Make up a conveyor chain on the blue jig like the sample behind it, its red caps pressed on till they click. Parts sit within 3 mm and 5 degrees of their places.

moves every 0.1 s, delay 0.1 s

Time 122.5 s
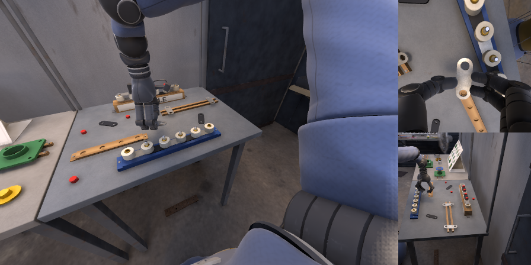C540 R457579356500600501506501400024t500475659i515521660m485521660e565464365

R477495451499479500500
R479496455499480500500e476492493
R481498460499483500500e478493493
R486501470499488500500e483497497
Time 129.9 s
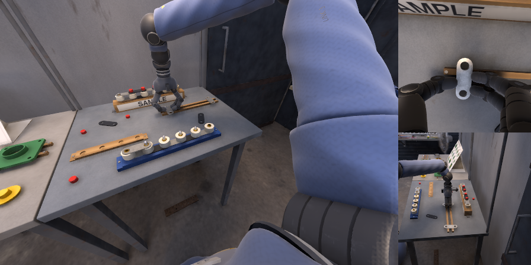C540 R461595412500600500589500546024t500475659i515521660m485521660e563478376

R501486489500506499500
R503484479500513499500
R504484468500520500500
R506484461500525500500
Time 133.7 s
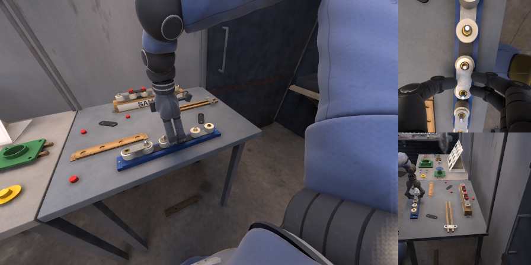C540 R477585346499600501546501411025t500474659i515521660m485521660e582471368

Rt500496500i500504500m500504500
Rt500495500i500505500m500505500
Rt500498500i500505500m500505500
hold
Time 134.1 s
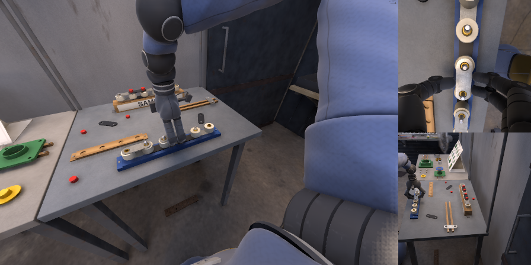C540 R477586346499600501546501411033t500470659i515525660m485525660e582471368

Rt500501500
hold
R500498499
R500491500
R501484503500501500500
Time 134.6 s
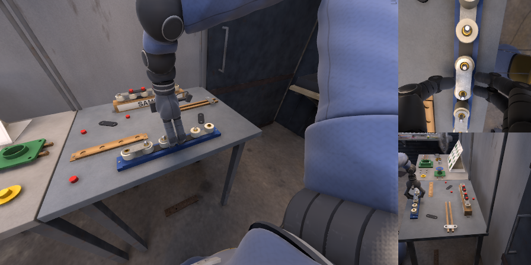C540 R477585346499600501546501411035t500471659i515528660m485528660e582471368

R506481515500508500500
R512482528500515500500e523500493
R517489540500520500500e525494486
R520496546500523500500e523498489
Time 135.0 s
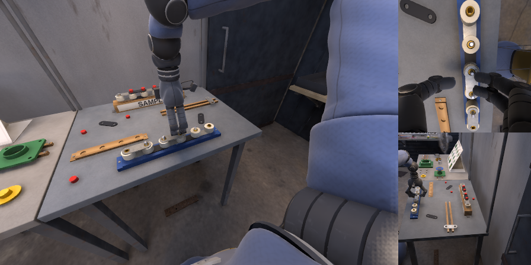C540 R481578355499600500532501405035t500471659i515528660m485528660e588471365

R521501548501524499500e520509499
R521505549501525499500e517515505
R520507548501524499500e515516507
R520507548501525499500e514516507
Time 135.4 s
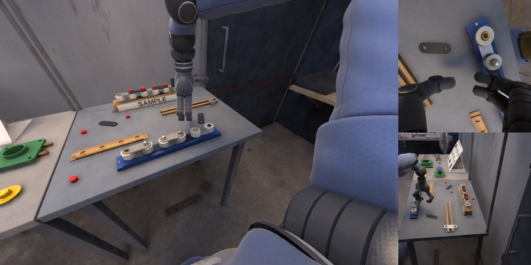C540 R490579377499600500495500400035t500471659i515528660m485528660e597473363

R521507548501525499500e512515507
R521507549501524499500e511515507
R520508548501524500500e508515507
R520509548501525500500e506516508
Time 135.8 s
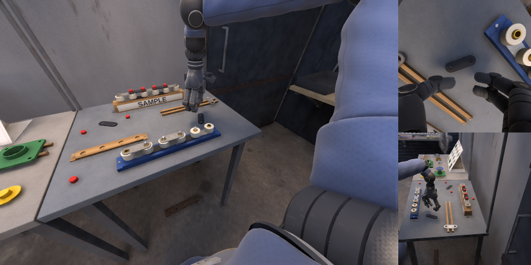C540 R499583398499600499460499408035t500471659i515528660m485528660e603479366

R521507549501525499500e504514508
R521507548501524499500e501513509
R519507548501524499500e500513509
R520506548501524499500e498513509
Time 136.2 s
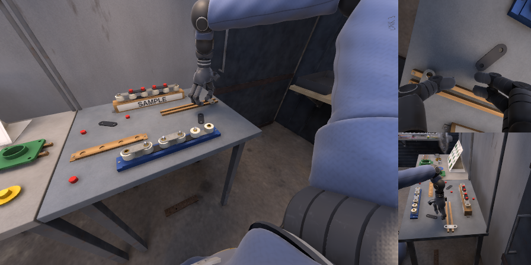C540 R508587420499600499429499429035t500471659i515528660m485528660e605485369

R519504544501522499500e496511509
R516502539501520500500e495509508
R512501530502516500500
R508500520502511499500
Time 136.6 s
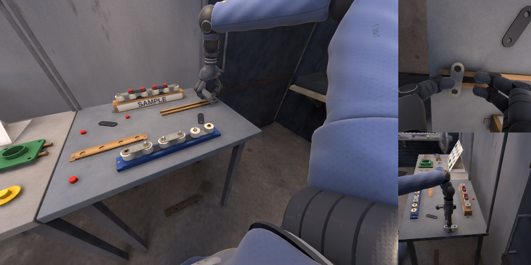C540 R516589438499600499411498455035t500471659i515528660m485528660e603489372

R503499509
R500498502
hold
hold
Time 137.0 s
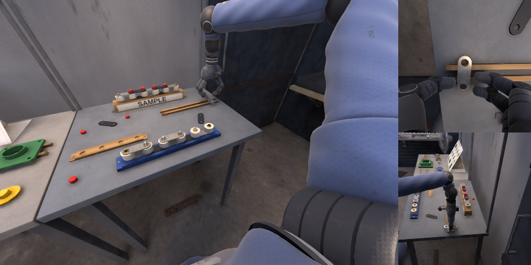C540 R517589443500600500408500461035t500471659i515528660m485528660e602490373

R500506498500500500500
R500513498
R500513499
R500509499
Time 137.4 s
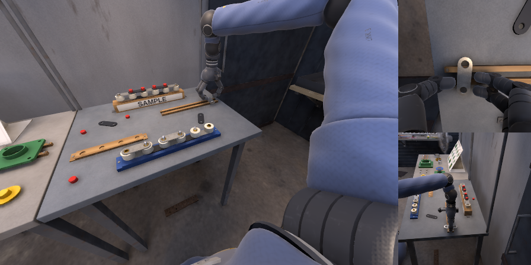C540 R518593442500600500408500461035t500471659i515528660m485528660e603491374

R500504499
hold
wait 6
Rt500506500i500495500m500495500
hold
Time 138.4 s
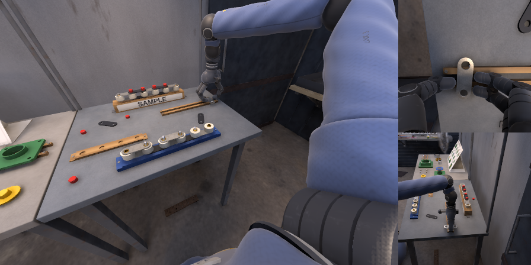C540 R518595443500600500408500461035t500471659i515528660m485528660e603493375

Rm500495500
Rt500503500i500495500m500495500
Rt500499500i500495500m500499500
R499498499t500499499i500499499m500499499
Rt500502497i500498498m500497498
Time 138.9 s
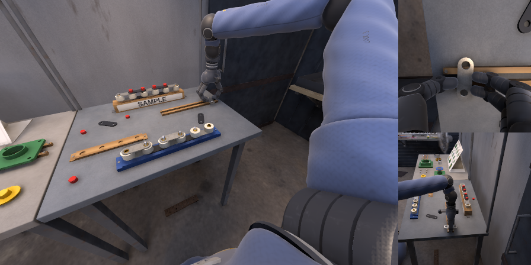C540 R518595443500600500408500461025t500476659i515522661m485522661e603493375

Rt500506496i500496497m500495497
Ri500496498
Rt500508497i500495498m500494498
R500497498
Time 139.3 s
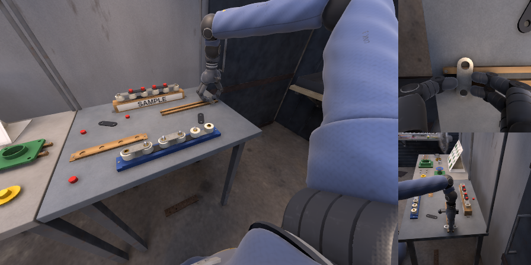C540 R517595443500600500408500461025t500475658i515522660m485522660e603493375

R500495499
R499492496500499500500i500494498
R497487490500495500500
R495484478500489500500e503490493
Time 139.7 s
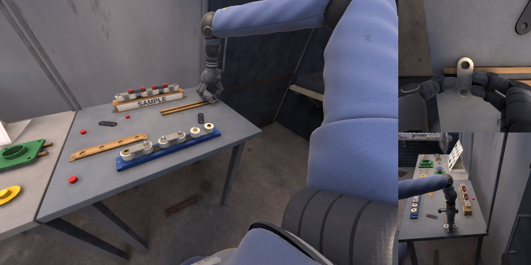C540 R517593442500600500409500460024t500475659i515522660m485522660e603492374

R492483464500481499500
R490483454500475500500e509487487
R488484449500472500500e507478481
R488485447500471500500e506476480
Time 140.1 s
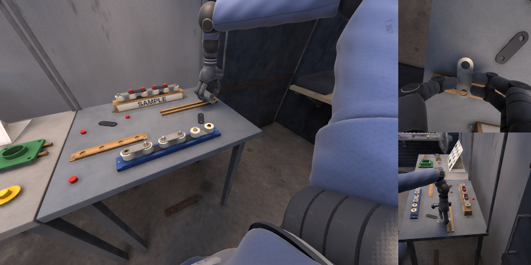C540 R514586426500600500425500434024t500475659i515522660m485522660e606486369

R488486446499471500500e507482484
R489487446499471500500e507489487
R488488447499470500500e506491489
R487489446499470500500e505491490
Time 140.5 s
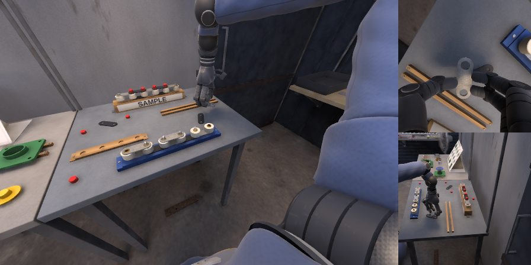C540 R509581403500600501461501408024t500475659i515522660m485522660e609477361

R487489445499470500500e504490490
R488491445499470500500e502491490
R488492445499470500500e501491491
R488495446499471500500e500498498
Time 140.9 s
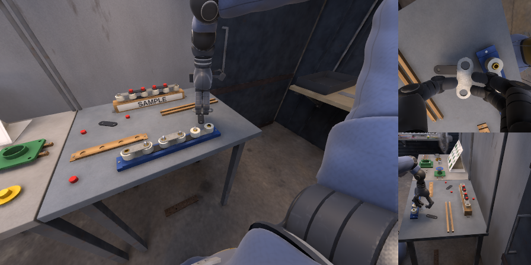C540 R504578380500600501505501400024t500475659i515522660m485522660e611472356

R489497452499473500500
R491500461498478500500
R493502471498484500500
R496502482499491500500
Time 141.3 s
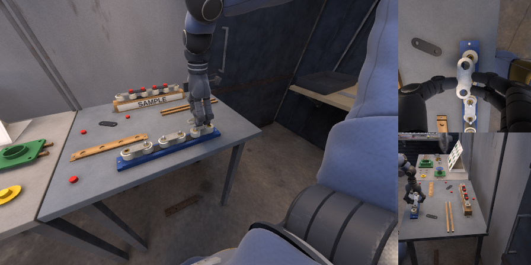C540 R500577361500600501541501409024t500475659i515522660m485522660e609469355

hold
R499499498
R499499499
hold
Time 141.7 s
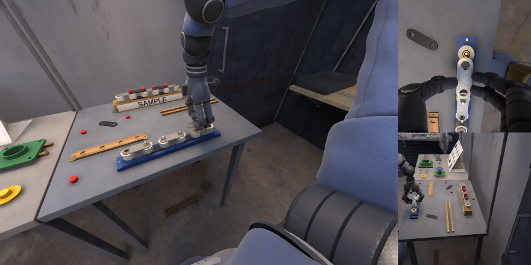C540 R500578358500600500545500411024t500475659i515522660m485522660e608469355

hold
R506500501499500500500
R512503504
R512508504
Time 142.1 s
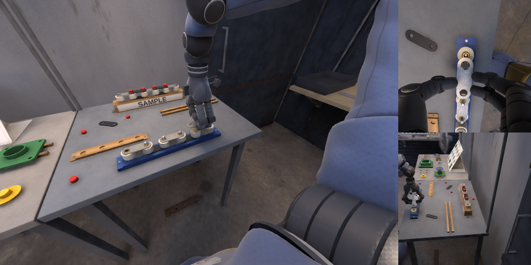C540 R502579359500600499545499411024t500475659i515522660m485522660e610470355

R507512502499500500500
R502513500e504508505
R500512499
R499506499
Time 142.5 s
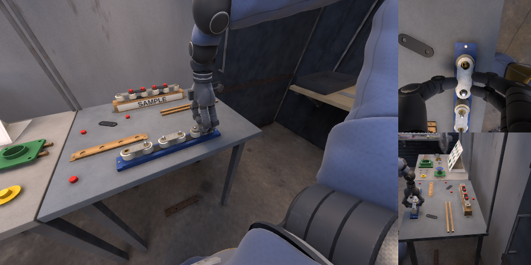C540 R504584360500600498545498411024t500475659i515522660m485522660e612474356

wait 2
Rt500505498i500495498m500495498
Rt500502499i500498499m500498499
Rt500499500i500501500m500501500
Rt500498500i500502500m500502500
Rt500496500i500504500m500504500
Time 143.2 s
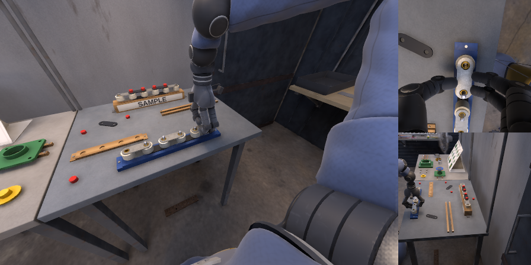C540 R504585360500600498545498411025t500475658i515522660m485522660e612475357

Rt500496500i500505500m500505500
hold
hold
hold
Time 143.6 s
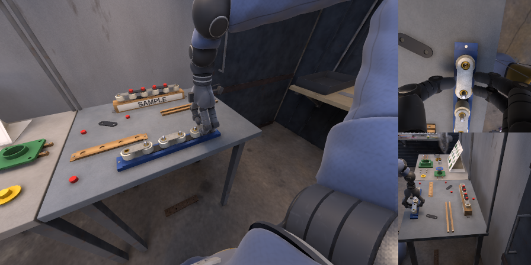C540 R504585360500600498545498411034t500471658i515527660m485527660e612475357

hold
R500498499
R500492500501499500500
R500486502501496500500
R499486511500488500500
R499491521500480500500e500499499
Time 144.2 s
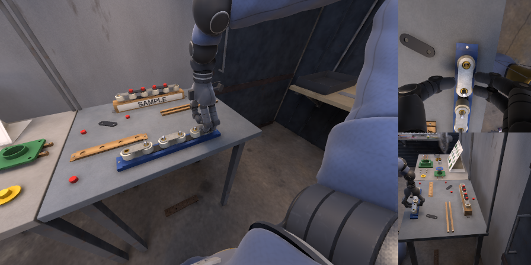C540 R504582361500600499548499412034t500471658i515527660m485527660e613474356

R499497529501474500500e497500502
R499502531501471500500e496503505
R499506532501470500500e495505507
R499509533501469500500e494506508
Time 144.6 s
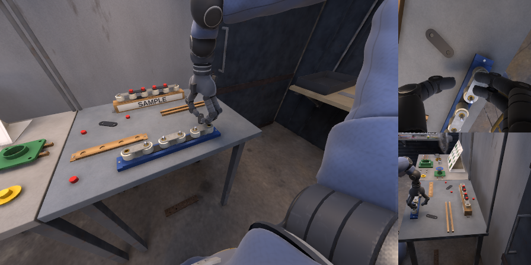C540 R504581373500600498576499435034t500471658i515528660m485528660e611473357

R498510531502470500500e494506509
R498512530502471500500e494506509
R499514528502474501500e494506509
R499514524501477501500
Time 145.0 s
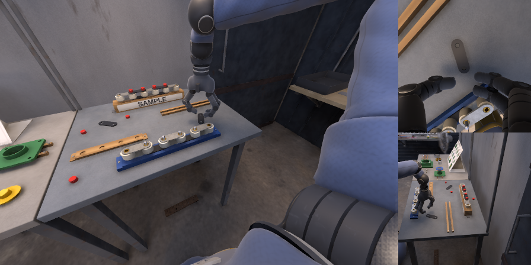C540 R504586387500600499597499476034t500471658i515528660m485528660e607475360

R499511517501483500500
R499508511501489500500
R499503505501494500500
hold
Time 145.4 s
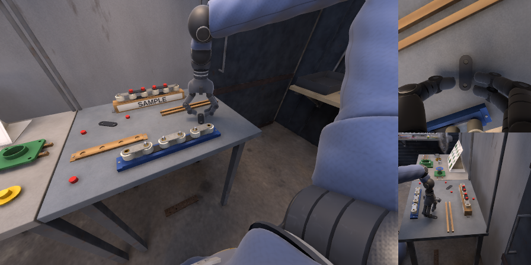C540 R503592396500600499600500502034t500471658i515528660m485528660e605477363

hold
hold
R501506498501501500500
R501513498
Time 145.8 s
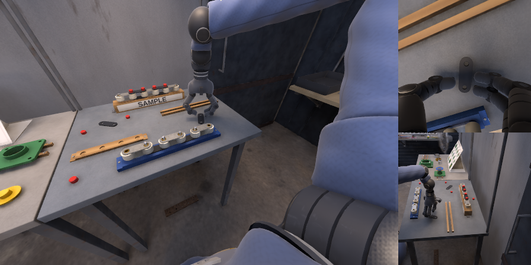C540 R503592397500600499600500504034t500471658i515528660m485528660e605477364

R501514498
R500510498
R500504498
hold
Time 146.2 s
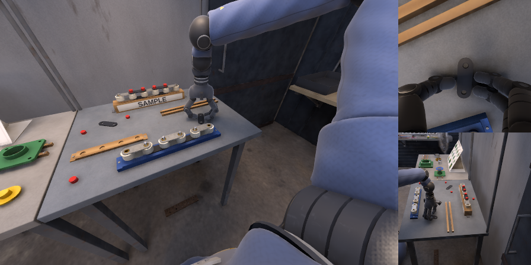C540 R504598396500600500600500504034t500471658i515528660m485528660e605480366

hold
Rt500507500i500495500m500495500
hold
Ri500495500m500495500
